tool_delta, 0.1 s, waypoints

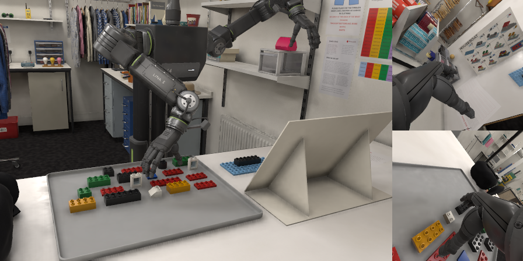R -67 394 890, 0 100 0, -64 0 -77, 81, tips 13 -20 98, 18 99 98, 3 100 100, -10 100 96, -24 97 79. L 404 47 1321, 0 100 0, -59 0 81, 81, tips 13 10 103, 18 -89 104, 3 -89 105, -11 -90 102, -24 -88 86. Base. Camera 471, 1 29 96, 100 -5 0

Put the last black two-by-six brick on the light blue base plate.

R457595508500500537500t500500500m500500500r500500501l500501500 L500500500500500500500 B500500500
